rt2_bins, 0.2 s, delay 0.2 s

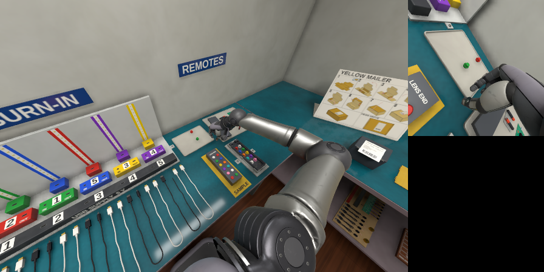R 468 -372 70, -1 0 -100, 98 22 -1, 8, tips 13 25 105, 13 54 106, 5 37 62, -8 34 55. Base. Head -36 47. Camera 114 -50 590, 55 -40 -73, -59 -81 0

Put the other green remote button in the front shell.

0 147 138 119 129 128 132 233 128 128 128 128 128 128 128 128 128 128 128 128 128 128 128 128 128
